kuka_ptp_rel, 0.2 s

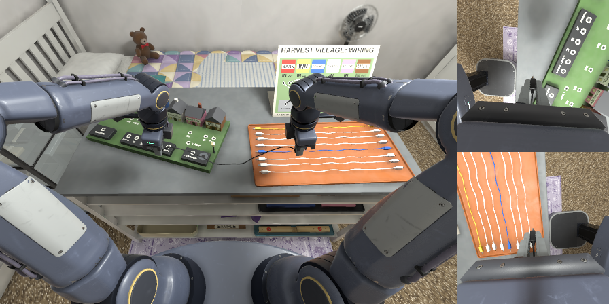R joints -18 21 -9 105 -30 64 -65, 420 -221 175, -1 -17 -99, -100 0 1, 11. L joints -6 21 6 105 -35 66 -60, 419 218 176, 0 17 -99, 100 0 0, 11. Torso joints 538. Base. Head 0 54. Camera 36 1 696, 58 0 -81, 0 -100 0

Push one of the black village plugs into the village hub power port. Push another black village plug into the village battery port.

R: PTP_REL {A1 0.04, A2 0.03, A3 -0.01, A4 -0.03, A5 0.01, A6 -0.01, A7 -0.05}
R: GRIP(0.4)
L: PTP_REL {A1 -0.02, A2 0.05, A3 0.01, A4 -0.04, A5 -0.01, A6 0.02, A7 0.03}
L: GRIP(0.0)
SET_base({forward 8.6, left 63.5, turn_left -0.01})
